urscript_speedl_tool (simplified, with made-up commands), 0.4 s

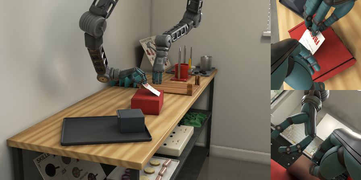R 51 443 1871, 77 62 -15, 62 -78 -4, 0, tips 15 39 123, 21 52 125, 4 51 124, -12 48 122. L 117 450 1956, -3 92 38, 18 -37 91, 26, tips 15 -26 124, 21 -67 126, 4 -67 125, -13 -68 122. Base. Camera 589, 0 25 97, 100 -1 0

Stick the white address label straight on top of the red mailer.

right: speedl(in_tool([0.007, -0.082, 0.018, -0.09, -0.01, 0.00]), a=5)
right: rq_move(255)
right: set_thumb([0.000, 0.000, 0.000])
right: set_index([0.000, 0.000, 0.000])
right: set_middle([0.000, 0.000, 0.000])
right: set_ring([0.000, 0.000, 0.000])
left: speedl(in_tool([-0.001, -0.152, -0.025, 0.00, 0.00, 0.00]), a=5)
left: rq_move(187)
left: set_thumb([0.000, 0.000, 0.000])
left: set_index([0.000, 0.000, 0.000])
left: set_middle([0.000, 0.000, 0.000])
left: set_ring([0.000, 0.000, 0.000])
set_base([0.000, 0.000, 0.000])
